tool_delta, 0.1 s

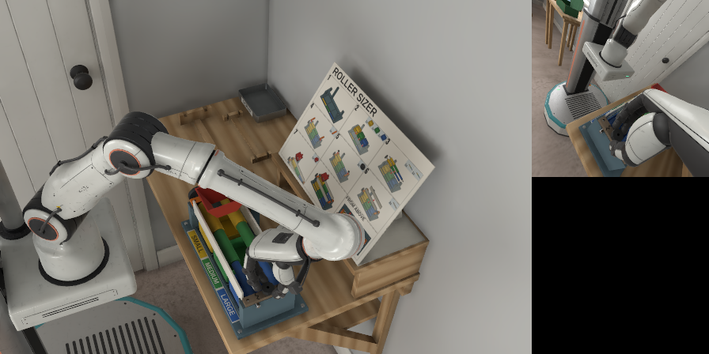R 26 1112 760, -2 100 -1, -80 -1 61, 24, tips 22 44 176, 34 90 178, 9 90 178, -14 57 93, -30 56 84. Base. Camera 1232, 1 71 71, 100 -2 0

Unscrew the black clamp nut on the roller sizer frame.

R499500500500498472480t501515496i499491497m500493497r500500497l501501496 B500500500
